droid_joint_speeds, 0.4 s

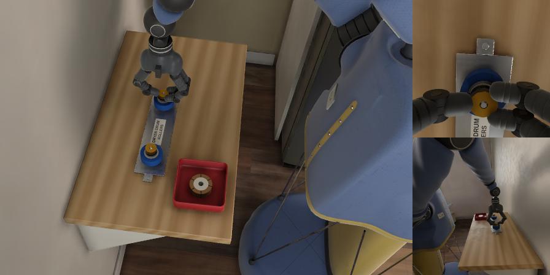R joints 128 27 -115 123 -66 25 3, 610 -65 50, 0 0 -100, -100 -1 0, 15, tips 0 -20 157, 15 18 159, -15 18 159. Torso joints 508. Base. Camera 436 722 968, 3 -59 -81, -99 -13 6

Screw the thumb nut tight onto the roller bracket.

[-0.08, 0.03, 0.11, 0.00, -0.11, -0.03, 1.78, 1.00, 0.000, 0.000, 0.003, 0.000, 0.000, 0.000, 0.000, 0.000, 0.000, 0.002, 0.000, 0.000, 0.000]
